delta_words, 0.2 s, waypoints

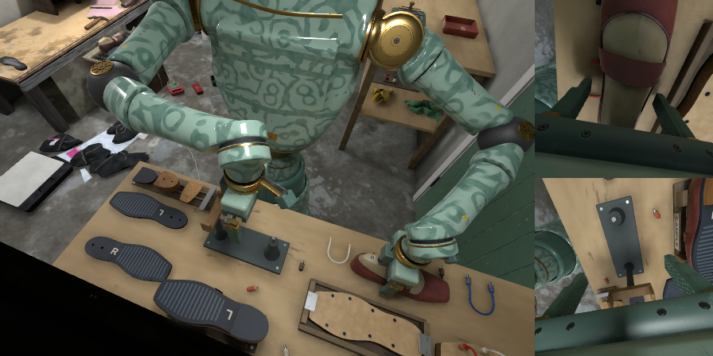R -25 500 267, 1 100 -1, -34 0 -94, 110. L 321 664 196, 0 100 -1, -34 0 -94, 88. Base. Camera 1498, 3 81 58, 100 -3 0

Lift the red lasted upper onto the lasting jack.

L up 7 away 6 cw 3 B500500500
